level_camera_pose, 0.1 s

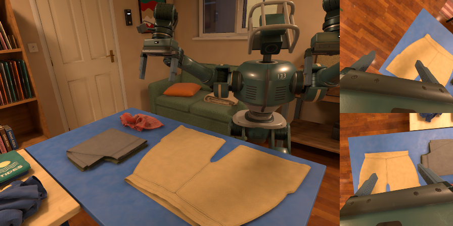R -55 153 708, -20 93 -32, -85 0 53, 110. L 416 156 542, -11 93 -36, -95 1 31, 110. Base. Camera 1311, -2 37 93, 100 6 0
R486538427480593468415500553110 L604539386489593464405501531110 B500500500

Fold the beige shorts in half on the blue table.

B525503517
